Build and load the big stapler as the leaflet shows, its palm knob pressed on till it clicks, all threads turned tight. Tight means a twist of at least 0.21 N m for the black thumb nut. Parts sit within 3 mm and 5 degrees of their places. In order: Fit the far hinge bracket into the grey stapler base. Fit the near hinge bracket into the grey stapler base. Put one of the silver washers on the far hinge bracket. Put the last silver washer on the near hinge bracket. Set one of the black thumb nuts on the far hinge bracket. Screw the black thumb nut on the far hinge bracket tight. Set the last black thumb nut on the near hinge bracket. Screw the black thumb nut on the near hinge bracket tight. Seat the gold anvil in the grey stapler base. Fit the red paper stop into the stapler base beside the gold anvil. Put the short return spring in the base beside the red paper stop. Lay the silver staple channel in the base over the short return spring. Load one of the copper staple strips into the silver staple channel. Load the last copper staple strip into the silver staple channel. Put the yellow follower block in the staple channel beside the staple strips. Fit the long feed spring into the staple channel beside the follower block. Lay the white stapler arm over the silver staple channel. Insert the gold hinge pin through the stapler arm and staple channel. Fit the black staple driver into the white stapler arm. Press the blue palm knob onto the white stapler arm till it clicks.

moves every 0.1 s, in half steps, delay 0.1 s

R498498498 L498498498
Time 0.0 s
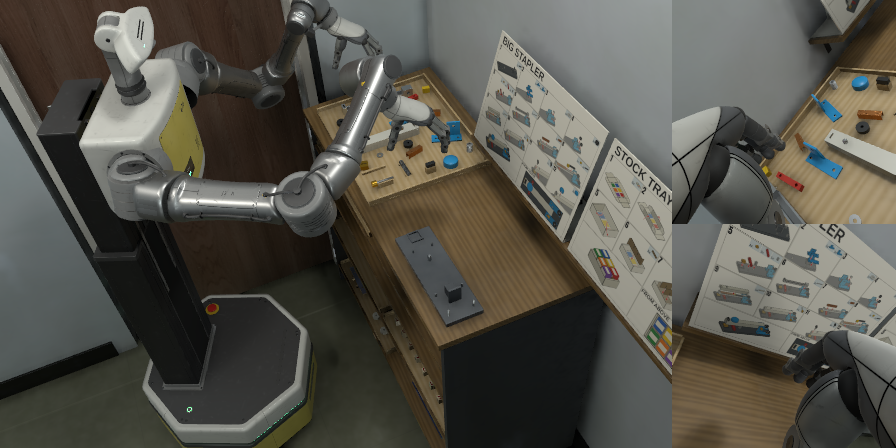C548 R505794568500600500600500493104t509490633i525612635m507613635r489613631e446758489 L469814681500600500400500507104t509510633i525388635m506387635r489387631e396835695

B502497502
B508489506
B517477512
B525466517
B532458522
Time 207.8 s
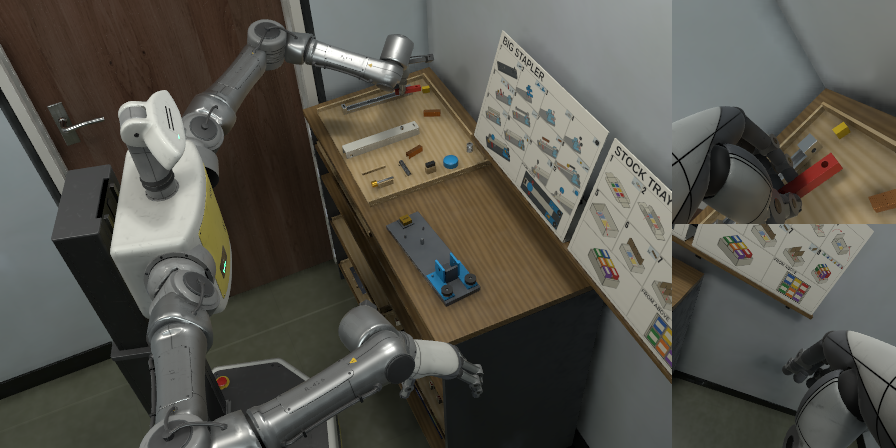C548 R503802413500600500600500509104t509490633i525612635m507613635r489613631e408750358 L499838679500600501505501400008t517461634i525436635m506437635r489453560e410772657

L500492441500538500500t501475490
L500496441498540500500t501475490
L502498441498540500500t501475490
L502498441498540498500t501475490
L501498439500540498500t501475490
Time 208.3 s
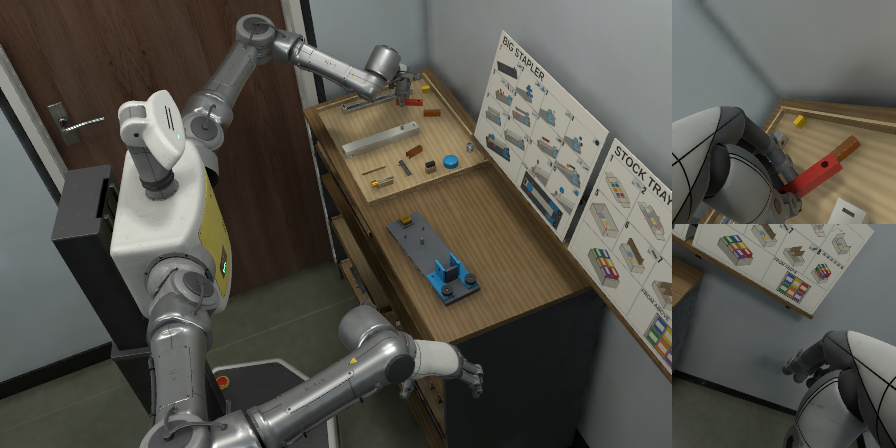C548 R503802413500600500600500509104t509490633i525612635m507613635r489613631e408750358 L499837662501600501467501406008t517461634i525436635m506437635r489453560e404770658

L500498441500538500500t501475490
L500500441498538500500t500475490
L500498441498540500500t500475490e492492501
L500498441500540498500t500475490e490488502
L502498441500540498500t500475490
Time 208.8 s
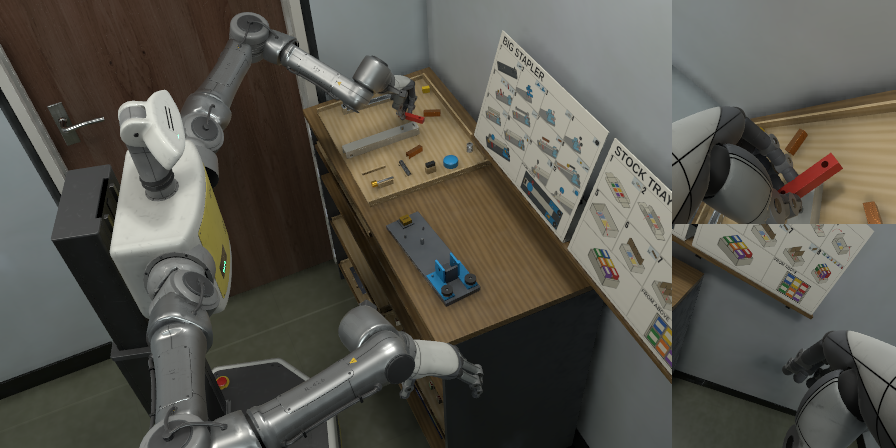C548 R503802413500600500600500509104t509490633i525612635m507613635r489613631e408750358 L500837647501600501436501423008t517461634i525436635m506437635r489453560e401768659

L500498441498540500500t500475490
L502496441498540500500t500475490
L500498441498540498500t500475490
L500500441498538498500t500475490
L500498441500538500500t500475490
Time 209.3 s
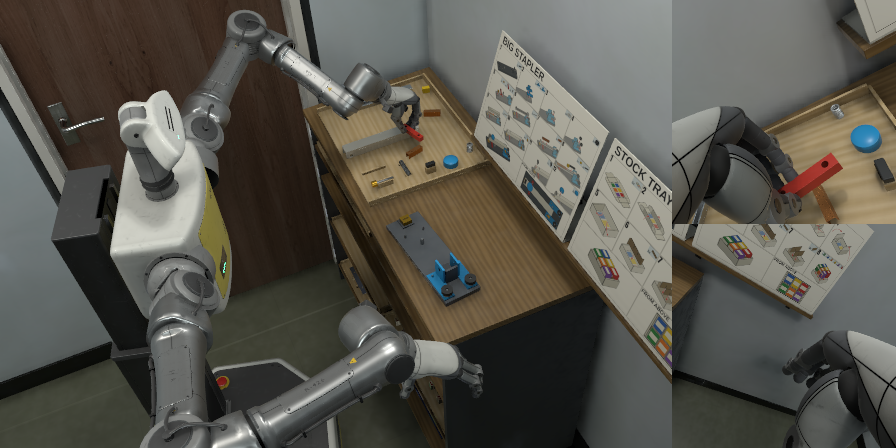C548 R503802413500600500600500509104t509490633i525612635m507613635r489613631e408750358 L500837631502600500414501450008t517461634i525436635m506437635r489453560e399767660

L502498441500540500500t500475490
L502498441498540498500t499475490m500511495
L500498441498540498500t499475490
L500498441498540500500t499475490
L502498441500540500500t499475490
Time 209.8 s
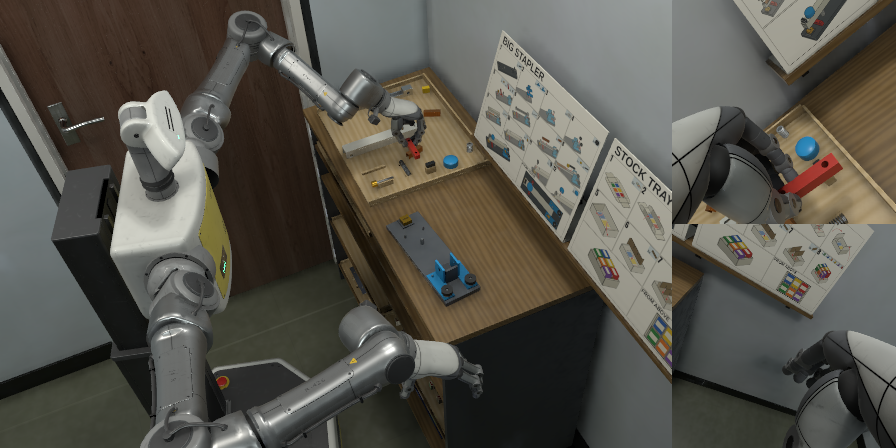C548 R503802413500600500600500509104t509490633i525612635m507613635r489613631e408750358 L501837617502600500402502480008t517461634i525436635m506437635r489453560e401768659

L502500441500540500500t499475490
L499498439498540498500t499475490e519498494
L500498441498538498500t499475490
L500496441498538498500t499475490
L500500441500540500500t499475490
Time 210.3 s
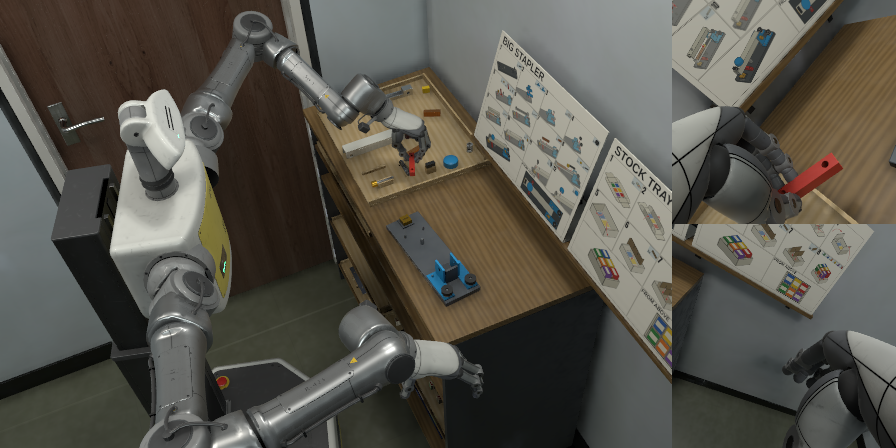C548 R503802413500600500600500509104t509490633i525612635m507613635r489613631e408750358 L502837602502600499401502515008t517461634i525436635m506437635r489453560e406768658

L502498441500540500500t499475490
L502498441500540500500t499475490
L502496441498540500500t499475490
L500498443498540500500t498475490
L500498441498540500500t498475490
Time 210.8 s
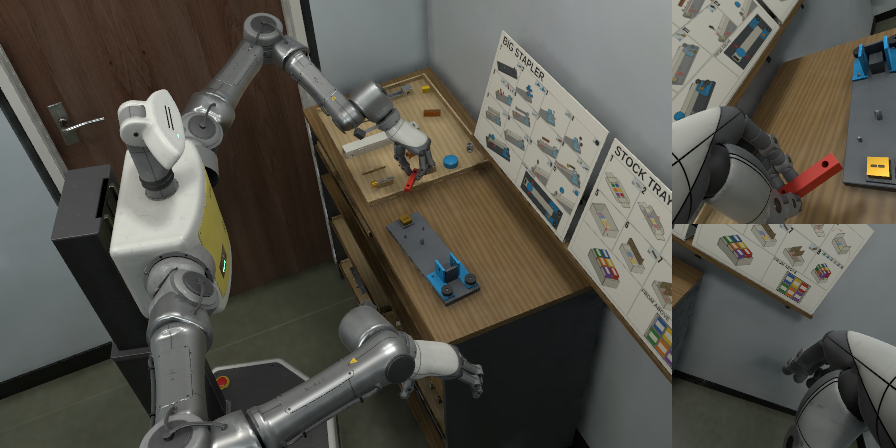C548 R503802413500600500600500509104t509490633i525612635m507613635r489613631e408750358 L502837587501600498413502549008t517461634i525436635m506437635r489453560e414769655

L500500441500540500500t498475490
L502502441500538500500t498475490
L502504441498538500500t498475490
L500508443498540500500t498475490e550500473
L498516445500540500500t498475490e552504470
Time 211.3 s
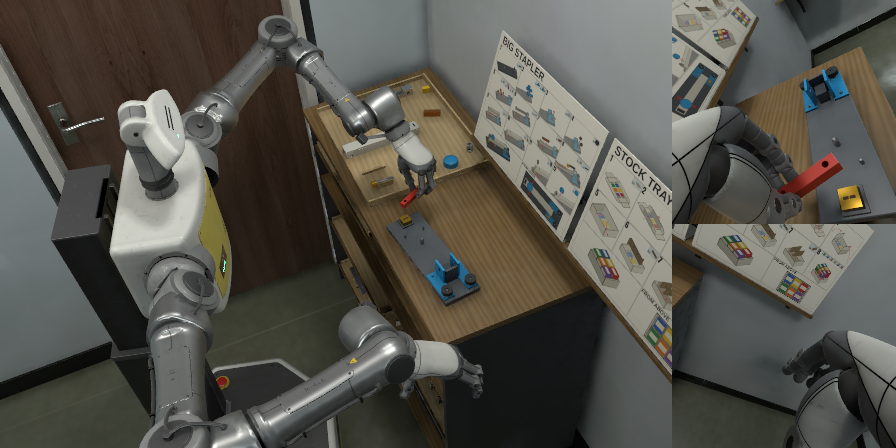C548 R503802413500600500600500509104t509490633i525612635m507613635r489613631e408750358 L503838571500600498435502576008t517461634i525436635m506437635r489453560e425769650

L499524449500540498500t498475490
L500532457498538498500t498475490
L499544474498526500500t498475490
L498548488t498475490
L498540498t498475490
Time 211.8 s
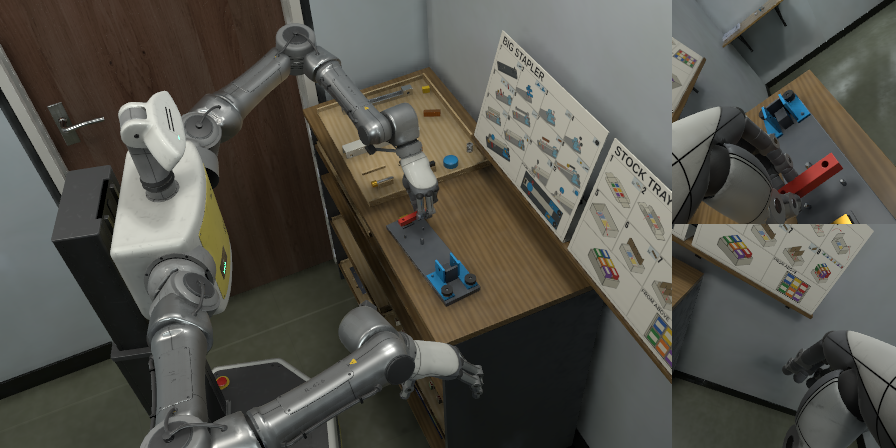C548 R503802413500600500600500509104t509490633i525612635m507613635r489613631e408750358 L503847561499600497459502591008t517461634i525436635m506437635r489453560e434775644

L498526500t498475489
L498512500t497475489
Lt497475490
Lt497476490
Lt497476490
